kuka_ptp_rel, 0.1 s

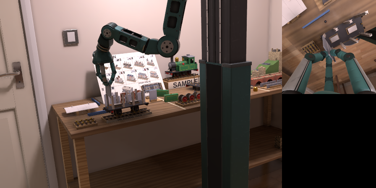R joints 36 5 109 -14 -81 -162, 363 -238 183, -6 3 -100, -55 83 6, 2, tips 0 -8 152, 10 6 153, -8 4 152. Torso joints 843. Base. Camera 706 1045 436, -36 -90 -24, -92 38 -7

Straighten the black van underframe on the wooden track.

PTP_REL {A1 0.00, A2 0.17, A3 0.69, A4 0.03, A5 -0.84, A6 -0.21}
GRIP(0.0)
